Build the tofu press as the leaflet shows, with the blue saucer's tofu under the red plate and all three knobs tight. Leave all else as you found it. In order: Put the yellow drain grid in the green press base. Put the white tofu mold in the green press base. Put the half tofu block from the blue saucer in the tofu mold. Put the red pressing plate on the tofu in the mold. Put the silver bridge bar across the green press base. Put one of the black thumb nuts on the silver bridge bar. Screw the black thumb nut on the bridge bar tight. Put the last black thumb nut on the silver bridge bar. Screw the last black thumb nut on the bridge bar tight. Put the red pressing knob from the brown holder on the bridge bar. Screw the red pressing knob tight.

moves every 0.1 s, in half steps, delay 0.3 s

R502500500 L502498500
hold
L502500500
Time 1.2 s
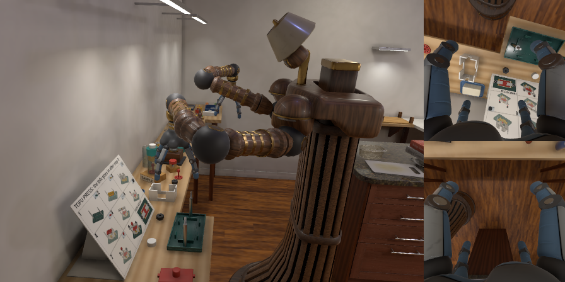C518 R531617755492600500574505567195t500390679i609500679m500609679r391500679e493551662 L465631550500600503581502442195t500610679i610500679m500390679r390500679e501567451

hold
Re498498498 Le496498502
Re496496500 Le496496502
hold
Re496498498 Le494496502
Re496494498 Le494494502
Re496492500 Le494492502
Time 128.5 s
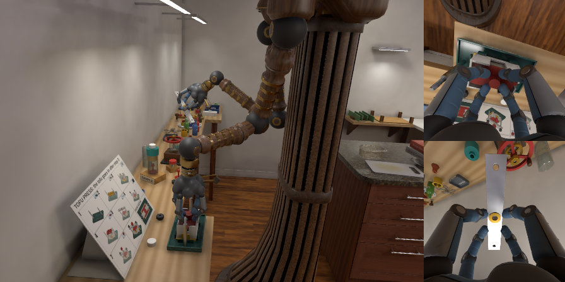C518 R461597710433564537426441468044t500468678i533502678m502532677r469498677e595598649 L482664511501600501585500447036t500528678i529500678m500472678r472500678e555587584

Rt502513494 Lt500502501i501500500
Rt502513494 Lt500502501
Rt502513494 Lr498500500
R504498490500498500500t502513494 L502496498t500504501i501500500m500496501r497500500
R505500480500496498500t502513494 L502484498i501500500
R506504462502490498500t502513494 L502466498r499500500
R509508442502484496500t502513494 L502448498t500501500m501500500e502502498
R512512424502480494500t502513494 L502432496t500499499m500501499
R512514408502476494500t502513494 L502418496
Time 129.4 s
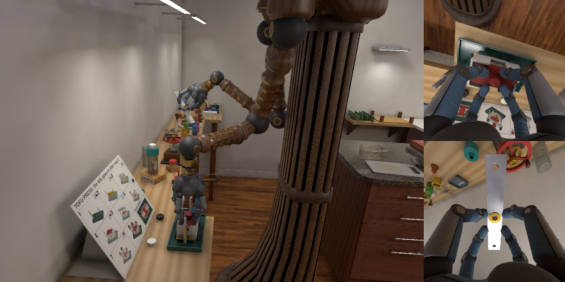C518 R461597708432565535426441466044t500468678i533502678m502532677r469498677e597598649 L482661511501600501585500447044t500532679i530500679m500468679r469500679e555586584

R513518401502472494500t502513494 L500410490498500504500t500499500m500501500e479492511
R513518399502470496500t502513494 L499410478494500508500e471486519
R513518401502470496500t502513494 L498414464491500514500e482492509
R513518401502472496500t502513494 L496416450487500521500
R513518401502472496500t502513494 L495420438483500525500
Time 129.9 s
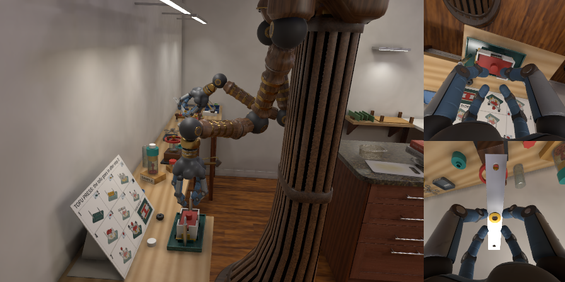C518 R464602685429567522433446449044t500468678i533502678m502532677r469498677e609594649 L482640509498600499585501447043t500531679i530500679m500469679r469500679e552585587

R513516401502470496500t502513494 L493424430481500527500
R513518402502470498500t502513494 L492434424479500529500
R513518402500470498500t502513494 L492446422477500529500
R513518404500470498500t502513494 L492460418475498529500
R511516404500470500500t502513494 L490474415475498529500
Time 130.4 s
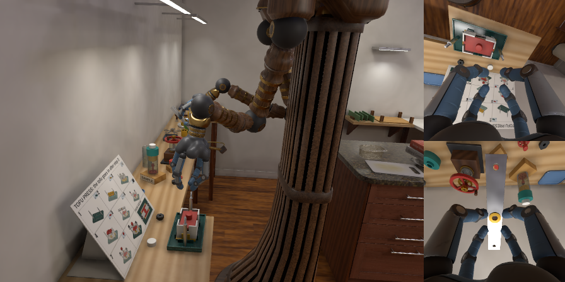C518 R466608657428569504448450431044t500468678i533502678m502532677r469498677e616591652 L479618494477596485583511446042t500531679i530500679m500469679r469500679e551586584

R511518402500470500500t502513494 L490486413473498529500e514504493
R513518402500470502500t502513494 L490492409473498527500e500500502
R513516402502472502500t502513494 L490494407475498525500e480496503
R513518404504472502500t502513494 L488494407475498523500e468498496
R511518402504472500500t502513494 L489492403477498519500e467506478
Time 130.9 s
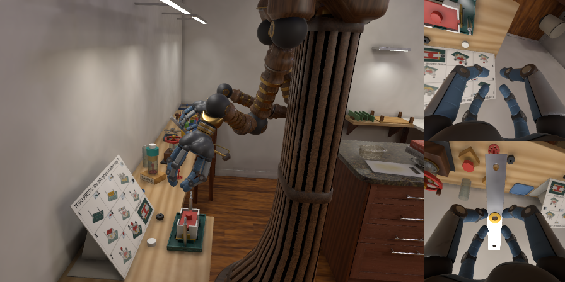C518 R469613630430570485468451418044t500468678i533502678m502532677r469498677e618591657 L475610470454581464580519443042t500531679i530500679m500469679r469500679e552588582

R513518401508472498500t502513494 L487492401479496511500e478520451
R513518399514474497500t502513494 L485490397482494505500e496530426
R513518397518474493500t502513494 L485488395486494503500e504536408
R511514396518474491500t502513494 L485484393486494499500e511536394
R511516396521474489500t502513494 L485482393486496497500
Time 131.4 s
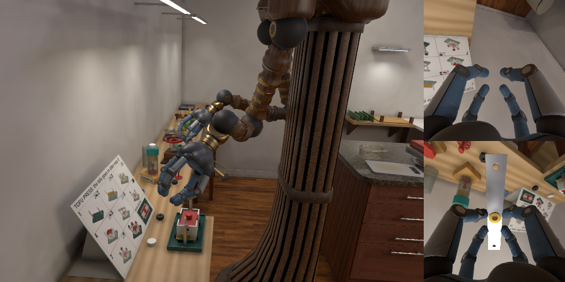C518 R472619602436571472491457410044t500468678i533502678m502532677r469498677e610594659 L471607444444565448578519440042t500531679i530500679m500469679r469500679e546592570

R511518398521474489500t502513494 L485478397488496499500
R511516402519472489500t502513494 L487474401490496500500
R511516404517472489500t502513494 L488472411490496500500
R511516402515472489500t502513494 L490472421492496500500
R513516402517472489500t502513494 L493476438494498500500
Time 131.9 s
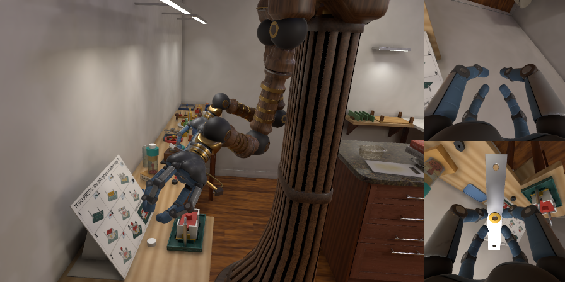C518 R475625574449582473511475404044t500468678i533502678m502532677r469498677e586600653 L466602415448559439581511442042t500531679i530500679m500469679r469500679e553600538

R511514406517472487500t502513494 L496482458496498500500
R510514408517472485500t502513494 L497488476
R508512414519474485500t502513494 L498492492498500500500
R508512418521476483500t502513494
R508512418519476483500t502513494
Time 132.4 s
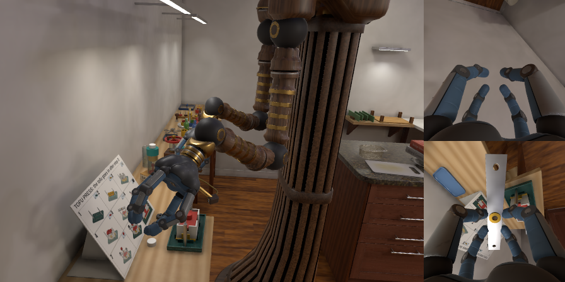C518 R478631547466591476534488407044t500468678i533502678m502532677r469498677e560600640 L463596397450557434582507444042t500531679i530500679m500469679r469500679e563599513

R508512418519476481500t502513494
R510512416519476481500t502513494
R508512420517476481500t502513494
R507518430513478483500t502513494
R507522444509482484500t502513494
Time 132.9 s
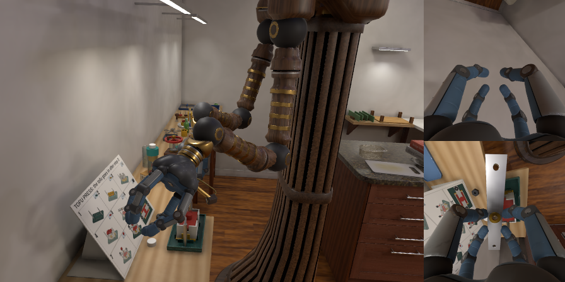C518 R480636523485598490554499416044t500468678i533502678m502532677r469498677e534589619 L463596396450556434582507444042t500531679i530500679m500469679r469500679e563599513

R506524460507486488500t502513494
R503522478502492494500t502513494
R502520492500498498500t502513494
R504512500t502513494
R504502502498500500500t502513494
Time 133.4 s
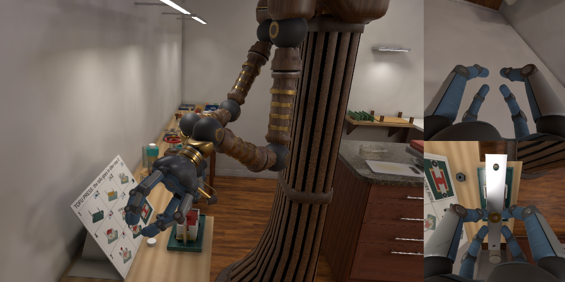C518 R482642507500600501567501426044t500468678i533502678m502532677r469498677e523577603 L463596396450556434582507444042t500531679i530500679m500469679r469500679e563599513

R502498502t502513494 L504498502
Rt502513494
Rt502513494
Rt502513494
Rt502513494
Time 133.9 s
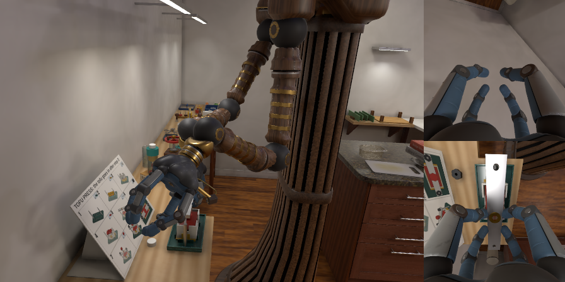C518 R482645507500600500568500426044t500468678i533502678m502532677r469498677e523577603 L463596396450556434582507444042t500531679i530500679m500469679r469500679e563599513

R502496506t502513494 L504496506
Rt502513494 L506496508
Rt502513494
R504498504t502513494
Rt502513494
Rt502513494
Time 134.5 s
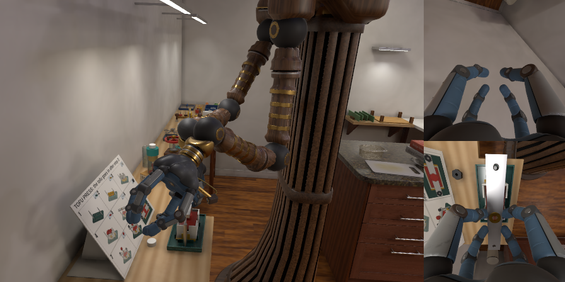C518 R482645507500600500568500426044t500468678i533502678m502532677r469498677e523578603 L463596397450556434582507444042t500531679i530500679m500469679r469500679e562600514

Rt502513494
R504500502t502513494
R504502502t502513494
R504502504t502513494
R502502504t502513494
R502504502t502513494
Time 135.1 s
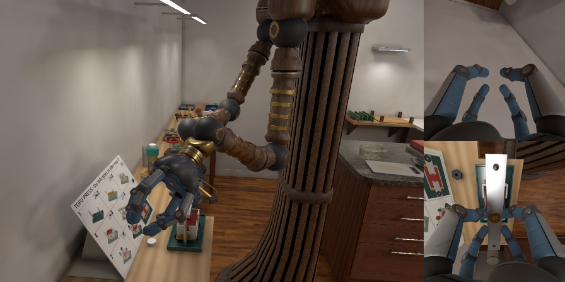C518 R482646507500600500568500426044t500468678i533502678m502532677r469498677e523578603 L463596397450556434582507444042t500531679i530500679m500469679r469500679e562600514

R502506502t502513494
R502508502t502513494
R504508502t502513494
R504502502t502513494
Rt502513494
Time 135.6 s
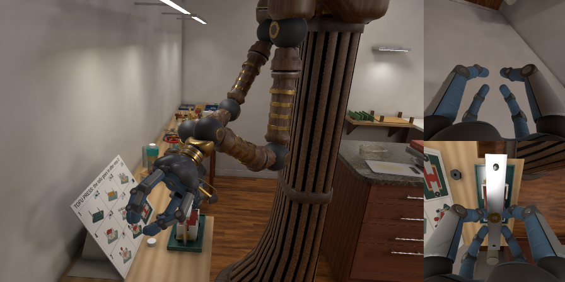C518 R482648507500600500568500426044t500468678i533502678m502532677r469498677e524578603 L463596397450556434582507444042t500531679i530500679m500469679r469500679e562599514

Rt502513494
Rt502513494
R504502502t502513494
R504514502t502513494
R504520502t502513494
R504520504t502513494
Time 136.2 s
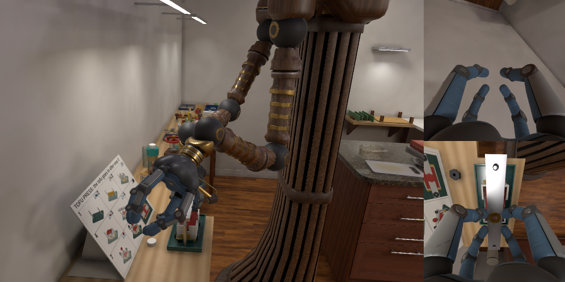C518 R482649507500600500568500426044t500468678i533502678m502532677r469498677e524578603 L463596397450556434582507444042t500531679i530500679m500469679r469500679e562600514

R504516504t502513494
R504510502t502513494
Rt502513494
Rt502513494
Rt502513494
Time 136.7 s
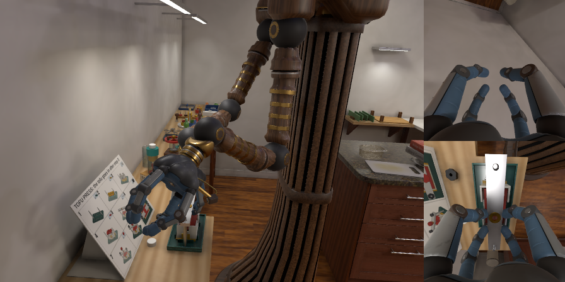C518 R482655507500600500568500426044t500468678i533502678m502532677r469498677e524578603 L463596397450556434582507444042t500531679i530500679m500469679r469500679e562600514

Rt502513494
Rt502513494
R504500502t501507497i491496496m496492497r508504497
Rt500501500i499500500m500499500r501500500
Rt500499500i501500500m500501500r499500500
Rt500498500i501499500m499502500r498501500
Ri502499500m499502500r498501500
Rt500498500i503499500m499503500r497501500
Rt500490500i510498500m498510500r489502500
Rt500487500i510498500m498510501r486503501
Rt500490500i507499501m498508501r490502501
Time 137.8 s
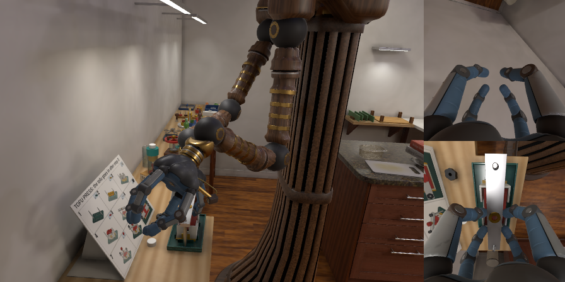C518 R482655507500600500568500426052t500464678i537502678m503535678r465497678e524578603 L463596397450556434582507444042t500531679i530500679m500469679r469500679e562600514

Rt500497500r496501501
Rt500501500
hold
Ri500499500m499501500
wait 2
R502484502t500504500i495500500m500495500r505500500 L501496514498504498500
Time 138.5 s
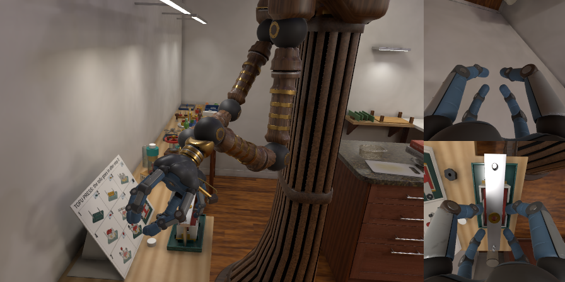C518 R482655507500600500568500426072t500454678i546500679m500545679r454500679e524578603 L463596397450556434582507444042t500531679i530500679m500469679r469500679e562599514

R502468504t500510500m500490500r510500500 L501496528498508496500
R502446506i495500500m500496500r505500500 L500498550496512492500
R502432508t500504500i495500500m500495500r505500500 L497500568493516488500
R497430524496500502500t500502500i495500500m500497500r504500500 L494500586491520486500
R494440544492502506500i496500499m500496499r504500499 L493498596491524486500
R489464568488504509500t500508498i489500496m500489496r511500496 L493496598491526486500e465488594
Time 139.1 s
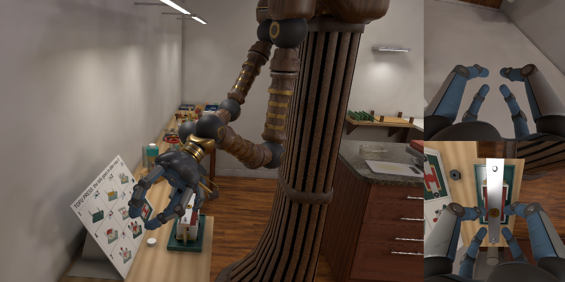C518 R482644508500600500568500426056t500463678i540500679m500539679r461500679e523578604 L463596406448557437577500436042t500531679i530500679m500469679r469500679e557600526

R486488587485504513500t500501500i497500499m500498499r502500499 L495496598493526484500
R483506601483506517500t500504499i493500498m500494498r507500498 L495494596493526484500
R483514609481506519500t500496501i504500502m500505502r495500502 L495492594493528486500
R483518613481506521500t500497501 L493492594493528488500
R481520613483506521500m500505502 L493492594493528488500e515488553
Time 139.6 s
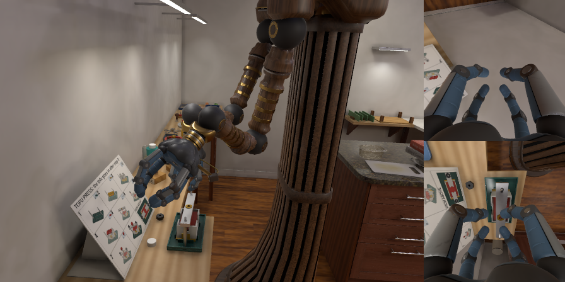C518 R477636526490599487565497424044t500467678i532500677m500531676r469500677e534591624 L460596433442560445559484421042t500531679i530500679m500469679r469500679e547597554

R481520611487508521500 L494492592493528488500e522488547
R479518611489508517500 L494492590493526488500e522488543
R479518611496506510500 L492496590493526486500
R477518611502508502500 L492498588495526482500
R477518609510508494500 L492498584497526478500
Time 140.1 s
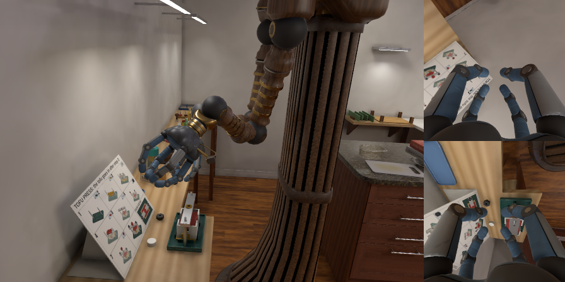C518 R471641556472592473561496421051t500465679i535500679m500535678r464500678e565600644 L458594458436563456534472410042t500531679i530500679m500469679r469500679e551592570

R475518607517508487500 L492502582497524474500
R473516605521506481500 L492504580499524474500
R473516605521506479500 L492504580501524474500
R475516607519508479500 L492502578501526474500
R477516605517508479500 L492504578501526474500e500518450
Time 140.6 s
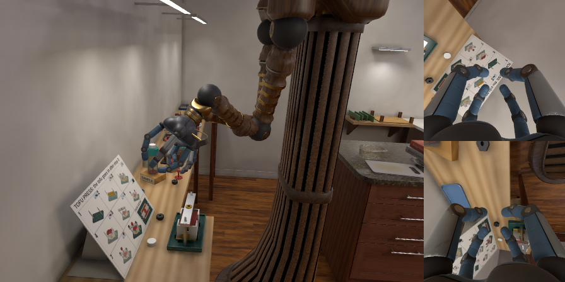C518 R464646586477596483556499417051t500465679i535500679m500535678r464500678e569601647 L455595482442575468505464407042t500531679i530500679m500469679r469500679e556592574

R479526595515506479500 L494512576501526474500
R482538579511504481500 L495522572503526474500
R487546557509502486500 L495542564505524476500
R492550538506502492500 L495562556505520478500
R497544518504502496500 L496582550503518478500
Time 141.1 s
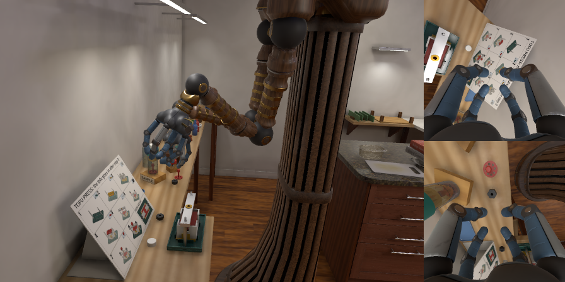C518 R458653613496600497552499414051t500465679i535500679m500535678r464500678e559600647 L453598503455587480474466409042t500531679i530500679m500469679r469500679e556595565

R502530504 L498594546503516478500
R502514498 L498600542503516478500
R504504498 L498600542505516478500
L496600540505514478500
L496602540505514478500
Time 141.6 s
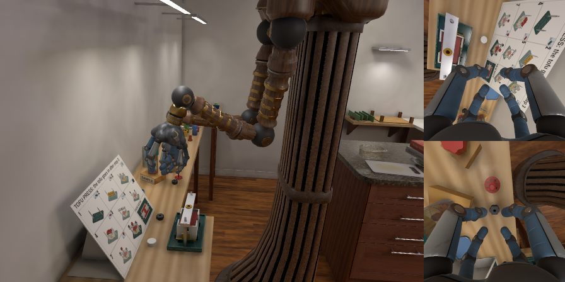C518 R457663618500600500551500414051t500464679i535500679m500535678r464500678e557600648 L452621517472595489453477415042t500531679i530500679m500469679r469500679e559595565

L496602540505516480500
L496598540507516482500
L498588538507514482500
L498574532505512486500
L499552522504508490500
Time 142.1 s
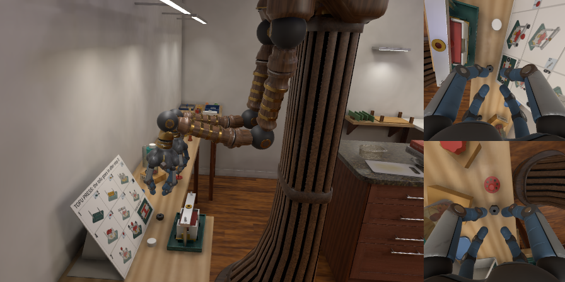C518 R457663618500600500551500414051t500464679i535500679m500535678r464500678e557600648 L451652530493600497437493423042t500531679i530500679m500469679r469500679e556597559

L501532514504504494500
L502514508
hold
hold
hold
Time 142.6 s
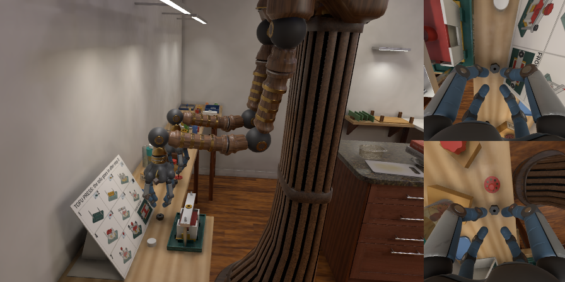C518 R457663618500600500551500414051t500464679i535500679m500535678r464500678e557600648 L450663535501600500432500426042t500531679i530500679m500469679r469500679e552597554

hold
hold
R500500500 L502500498
R500500498
hold
hold
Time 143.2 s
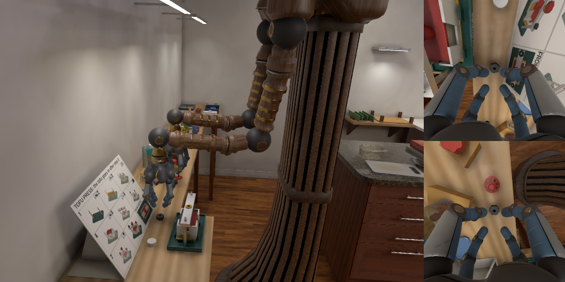C518 R457663618500600500551500414051t500464679i535500679m500535678r464500678e557600648 L450663535500600500432500426042t500531679i530500679m500469679r469500679e553597554

hold
R502506500 L504508498
R502518500 L504518498500502500500
R502532500500498500500 L504530498e498500500
R504540500 L502542500e498500502
R502548502 L502548500e498500498
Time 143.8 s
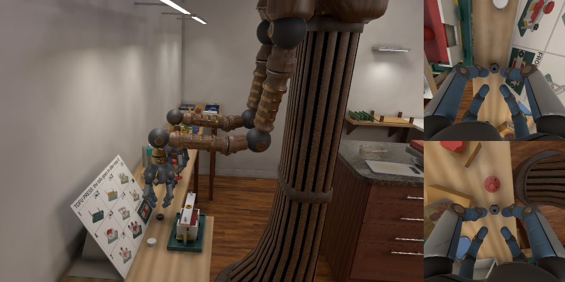C518 R457665617500600500551500414051t500464679i535500679m500535678r464500678e557600648 L450665534500600500432500427042t500531679i530500679m500469679r469500679e553598553

R502550502 L504550500e498500494
R502542500 L504542500e498500496
R504530500 L504530500
R504518500 L504518500
R504508500 L502510500
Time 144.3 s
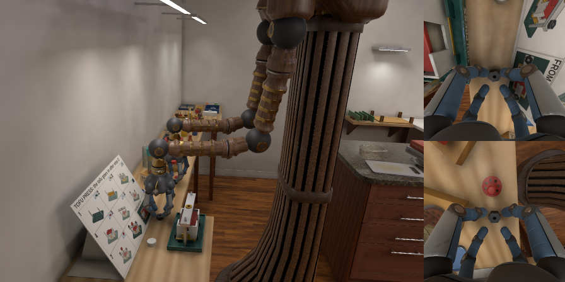C518 R457677618501600500551500414051t500464679i535500679m500535678r464500678e556600648 L450677534501600500432500427042t500531679i530500679m500469679r469500679e552598553

R502502500
hold
L504498500
hold
Rt500502500i498500500m500498500r502500500 Lt500497500i497500500m500503500r502500500
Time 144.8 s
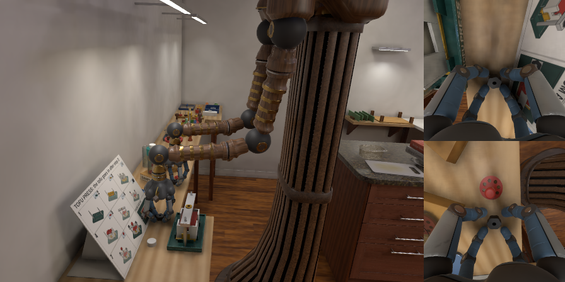C518 R457681618500600500551500414051t500464679i535500679m500535678r464500678e556600648 L450681534500600500432500427042t500531679i530500679m500469679r469500679e552598552

Rt500508500i492500500m500493500r507500500 Lt500491500i492500500m500509500r508500500
Rt500512500i488500500m500489500r511500500 Lt500494500i495500500m500505500r506500500
Rt500512500i488500500m500489500r511500500 Lt500496498i494500498m500507497r506500498
Rt500501500i498500500m500498500r502500500 Lt500494496i491500495m500510494r509500495
Rt500503498i495500497m500495497r505500497 Lt500492495i489500494m500512493r511500494
Rt500506496i491500495m500490495r509500495 Lm500511495
Rt500508497i489500495m500489495r511500495 Lt500493497r509500496
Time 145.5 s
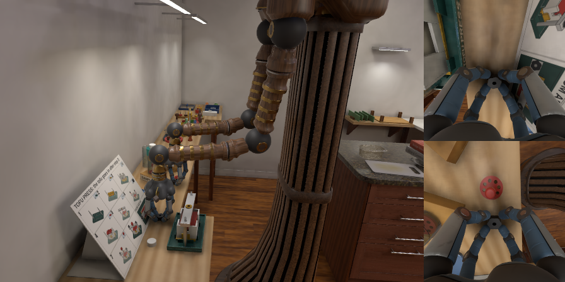C518 R457681618500600500551500414030t500476679i525500679m500526679r474500679e556600648 L450681534500600500432500427031t500525679i525500679m500475679r474500678e552598552

Rt500507497 Li491500496
hold
hold
R502488500 L504488500
R502476500 L504474500
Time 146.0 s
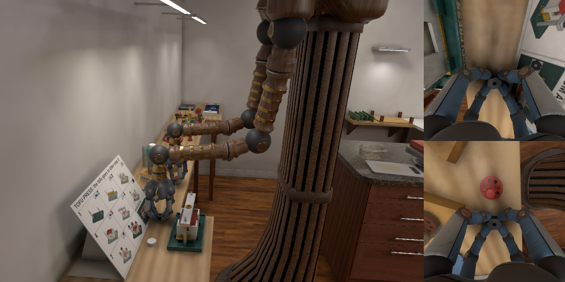C518 R457681618500600500551500414028t500477678i523500678m500525678r476500678e556600648 L450681534500600500432500427029t500524678i524500678m500476678r475500678e552598552

R502458500 L504456500
R502440500 L504442500e498498510
R502424502500498502500 L506428496500498502500e499498514
R500412502500498504500 L510420490500496502500e502498510
R500406502498500508500 L519424477500490504500e509498512
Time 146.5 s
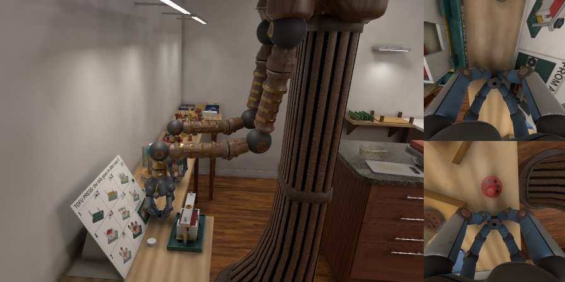C518 R457674618500600500551500414028t500477678i523500678m500525678r476500678e557600648 L450674534500600500432500427029t500524678i524500678m500476678r475500678e553598553

R498402504497500512500 L526434465500484506500e515496523
R496400506495500518500 L538444450500478510500e522492541
R494400506495500522500 L547452436499472512500
R492408508495500526500 L551460430499470512500e511480565
R492420510493500528500 L552462426498468510500e493476566
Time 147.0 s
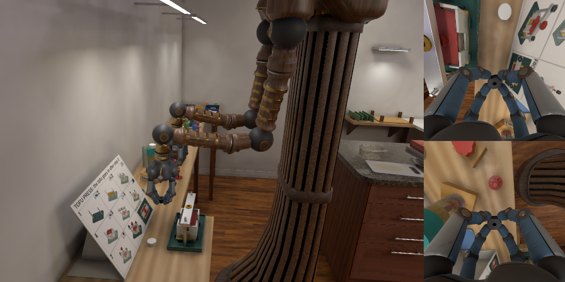C518 R456649618491600498552503415028t500477678i523500678m500525678r476500678e561600648 L454655528495600500439497421029t500524678i524500678m500476678r475500678e558596561

R489438512492500532500 L552462424500468502500e482486535
R487456511492502534500 L550462424500468496500
R488474509492502534500 L550462422502468492500
R488486507494500536500 L548462424505468488500
R486490509494500536500 L543472432505472486500
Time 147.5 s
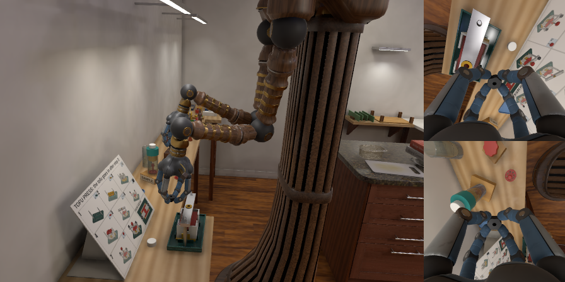C518 R452628620466594492550511414028t500477678i523500678m500525678r476500678e572601649 L467643508487599498465493407029t500524678i524500678m500476678r475500678e557592572

R481490513494500536500 L539484442505476486500
R473484519494500536500 L528498457502482490500
R469476523494502534500 L519506473502488494500
R467468522497502530500 L511512488
R471466521499502524500 L504514496
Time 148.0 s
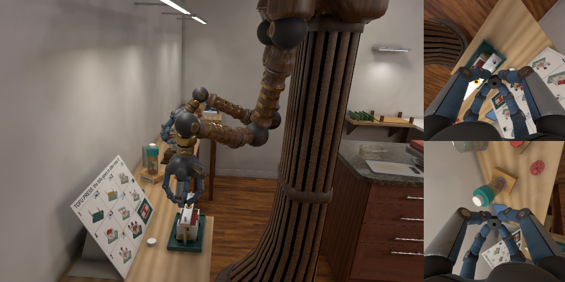C518 R446623623439578487545521413028t500477678i523500678m500525678r476500678e588599650 L479637490498600499490499400029t500524678i524500678m500476678r475500678e550595561

R479468517499502516500
R488474509500500510500
R494484504
hold
hold
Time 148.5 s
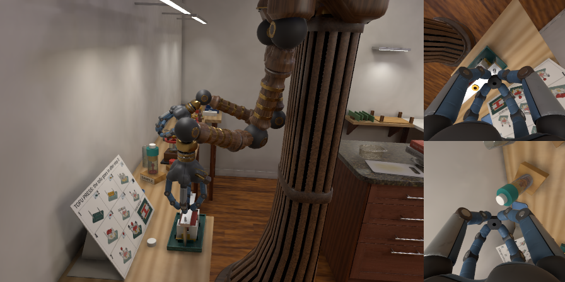C518 R438615628424563486539528412028t500477678i523500678m500525678r476500678e591599650 L481639488500600500494500400029t500524678i524500678m500476678r475500678e550596560

hold
hold
L504508498
L504518496
L504520498
L502520500m499510496
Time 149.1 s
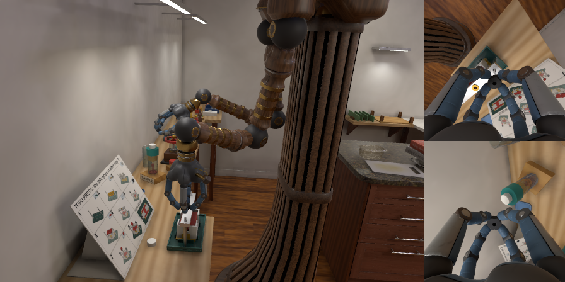C518 R437614628423562486539528412028t500477678i523500678m500525678r476500678e591599650 L481639487500600500494500400029t500524678i524500678m500476678r475500678e550596561

L502518500
L502516500
L502512500
L502508500
L502506500
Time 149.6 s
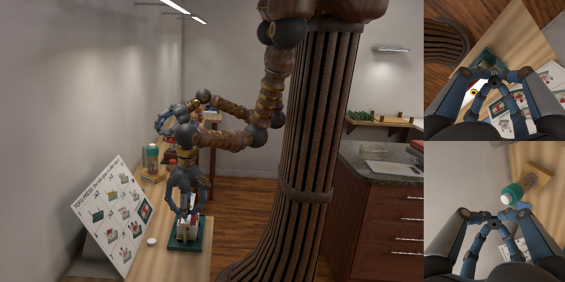C518 R437614628423562486539528412028t500477678i523500678m500525678r476500678e591599650 L481645487500600500494500400029t500524678i524500678m500476679r475500678e550595562

Ri490501495r509501496 L502506500
hold
hold
hold
L500502498
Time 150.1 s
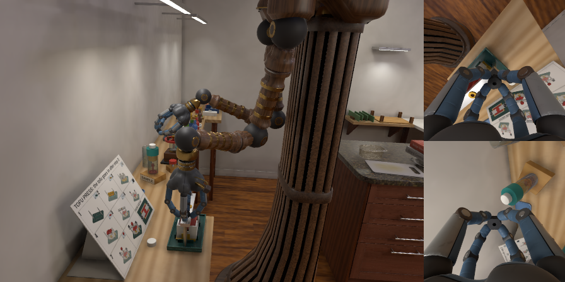C518 R437614628423562486539528412028t500477678i523500678m500525678r476500678e591599650 L481647487500600500494500400029t500524678i524500678m500476678r475501678e550595562

L502502498
L504502498
L506502500
hold
L504502502
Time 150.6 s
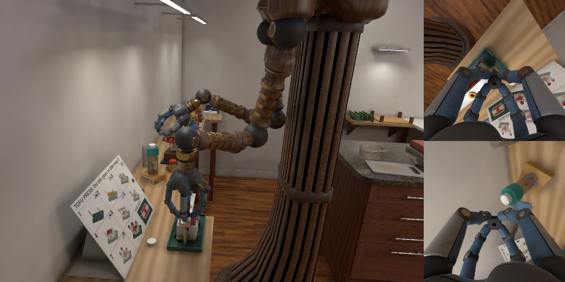C518 R437614628423562486539528412028t500477678i523500678m500525678r476500678e591599650 L481647487500600500494500400029t500524678i524500678m500476678r475501678e550595562

L504502504i492500496m500510495r510499495
L502502504
L500502504
L498502502
L498502500
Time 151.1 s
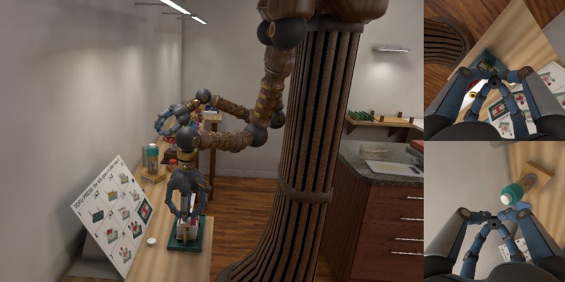C518 R437614628423562486539528412028t500477678i523500678m500525678r476500678e591599650 L481647487500600500494500400029t500524678i524500678m500476678r475501678e550595563

L502502500
L506500498
hold
hold
hold
